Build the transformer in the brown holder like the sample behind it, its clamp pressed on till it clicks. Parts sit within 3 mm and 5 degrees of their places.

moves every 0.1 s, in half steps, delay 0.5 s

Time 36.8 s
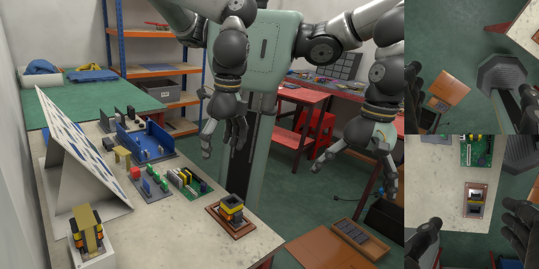C526 R512570387500600500568500574081t500450645i523548647m500548647r477548647e462478434 L587576364500600500410500544126t500576645i523426647m500426647r477426647e641465401

R403490574500464500500e430494584
R403498574500464500500e436502588
R404506575501464502500
R406512574501464502500
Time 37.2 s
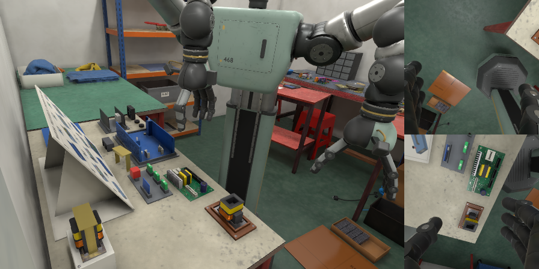C526 R493560402500600500548500588081t500450645i523548647m500548647r477548647e446466451 L587576365500600500410500544126t500576645i523426647m500426647r477426647e642465401

R405520573503464501500
R405526573501464502500
R408534573501464502500e458540589
R411540571501466502500
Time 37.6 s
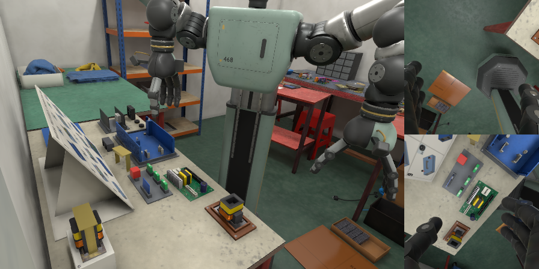C526 R472559418501600499522501598081t500450645i523548647m500548647r477548647e429464472 L587576364500600500410500544126t500576645i523426647m500426647r477426647e642465401

R414548568501466502500
R416556567501466502500
R420564562501468502500
R425572559501470502500
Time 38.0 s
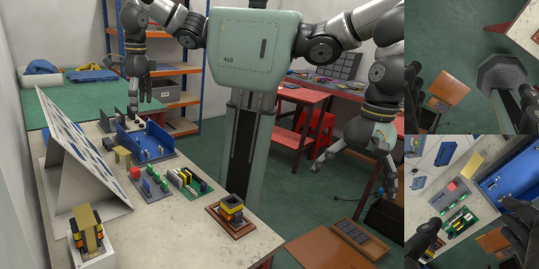C526 R451564434501600499494501600081t500450645i523548647m500548647r477548647e416471493 L587576364500600500410500544126t500576645i523426647m500426647r477426647e642465401

R432584555501472502500
R438590550502474504500e493580550
R448592542500476504500e498576538
R457592535499478503500e502556529
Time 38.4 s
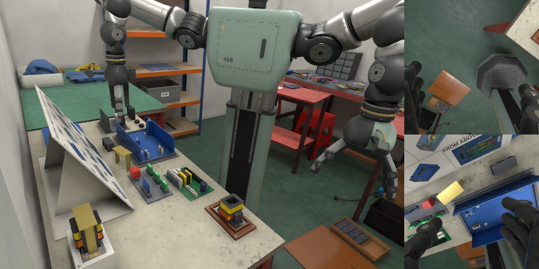C526 R433576448501600500468501595081t500450645i523548647m500548647r477548647e408485513 L587576365500600500410500544126t500576645i523426647m500426647r477426647e642465401

R471574523499484503500e501530511
R484550513499492503500e498518501
R494524506498496501500e501512497
hold
